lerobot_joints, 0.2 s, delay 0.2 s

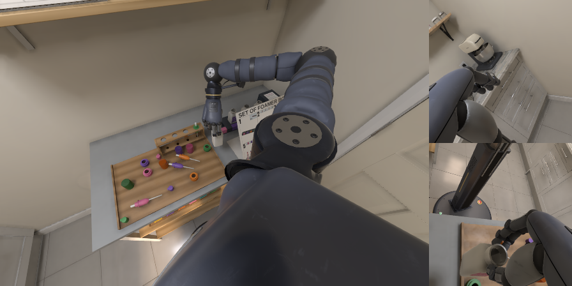R joints 82 88 -96 108 118 -86 -106, 324 -395 220, 1 -5 -100, -54 84 -5, 25, tips 15 25 124, 24 66 126, 7 65 125, -10 43 56, -22 42 51. L joints 47 110 -46 141 44 -56 78, 429 419 386, 32 11 -94, -88 -32 -34, 96, tips 15 12 123, 21 -106 124, 4 -106 125, -13 -107 122, -28 -104 102. Torso joints 850. Base. Head -54 55. Camera 93 -58 701, 34 -46 -82, -81 -59 0
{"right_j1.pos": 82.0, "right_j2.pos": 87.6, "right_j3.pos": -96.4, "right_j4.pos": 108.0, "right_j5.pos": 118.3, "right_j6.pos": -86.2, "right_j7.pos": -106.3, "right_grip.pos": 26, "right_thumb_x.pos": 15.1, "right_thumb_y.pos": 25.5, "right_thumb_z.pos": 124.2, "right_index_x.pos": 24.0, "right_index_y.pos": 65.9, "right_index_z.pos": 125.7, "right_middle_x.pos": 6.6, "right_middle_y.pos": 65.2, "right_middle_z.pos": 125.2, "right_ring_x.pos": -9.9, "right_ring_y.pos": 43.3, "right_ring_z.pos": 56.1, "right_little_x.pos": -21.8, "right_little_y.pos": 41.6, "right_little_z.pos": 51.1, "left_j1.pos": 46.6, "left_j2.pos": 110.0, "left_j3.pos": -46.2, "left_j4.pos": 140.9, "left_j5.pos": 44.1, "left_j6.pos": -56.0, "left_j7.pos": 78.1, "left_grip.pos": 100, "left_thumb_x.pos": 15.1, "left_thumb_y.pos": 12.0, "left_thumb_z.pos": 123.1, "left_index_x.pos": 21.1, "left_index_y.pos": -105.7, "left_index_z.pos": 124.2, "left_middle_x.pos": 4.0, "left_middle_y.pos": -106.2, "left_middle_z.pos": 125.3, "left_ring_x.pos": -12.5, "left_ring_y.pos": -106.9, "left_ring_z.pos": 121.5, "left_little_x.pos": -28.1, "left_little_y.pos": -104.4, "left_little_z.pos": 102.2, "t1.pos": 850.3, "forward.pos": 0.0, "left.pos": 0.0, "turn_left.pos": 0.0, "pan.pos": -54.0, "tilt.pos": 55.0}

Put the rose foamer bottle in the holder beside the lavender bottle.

{"right_j1.pos": 80.4, "right_j2.pos": 93.0, "right_j3.pos": -95.1, "right_j4.pos": 104.6, "right_j5.pos": 121.4, "right_j6.pos": -76.5, "right_j7.pos": -93.2, "right_grip.pos": 10, "right_thumb_x.pos": 16.1, "right_thumb_y.pos": 39.2, "right_thumb_z.pos": 121.0, "right_index_x.pos": 22.8, "right_index_y.pos": 57.3, "right_index_z.pos": 123.5, "right_middle_x.pos": 6.5, "right_middle_y.pos": 60.4, "right_middle_z.pos": 123.3, "right_ring_x.pos": -10.0, "right_ring_y.pos": 43.5, "right_ring_z.pos": 55.9, "right_little_x.pos": -21.2, "right_little_y.pos": 40.9, "right_little_z.pos": 51.2, "left_j1.pos": 46.6, "left_j2.pos": 110.0, "left_j3.pos": -46.2, "left_j4.pos": 140.9, "left_j5.pos": 44.0, "left_j6.pos": -56.0, "left_j7.pos": 78.1, "left_grip.pos": 100, "left_thumb_x.pos": 15.1, "left_thumb_y.pos": 12.0, "left_thumb_z.pos": 123.1, "left_index_x.pos": 21.1, "left_index_y.pos": -105.6, "left_index_z.pos": 124.2, "left_middle_x.pos": 4.0, "left_middle_y.pos": -106.2, "left_middle_z.pos": 125.3, "left_ring_x.pos": -12.6, "left_ring_y.pos": -106.9, "left_ring_z.pos": 121.5, "left_little_x.pos": -28.2, "left_little_y.pos": -104.4, "left_little_z.pos": 102.2, "t1.pos": 850.4, "forward.pos": 0.0, "left.pos": 0.0, "turn_left.pos": 0.0, "pan.pos": -53.9, "tilt.pos": 55.0}
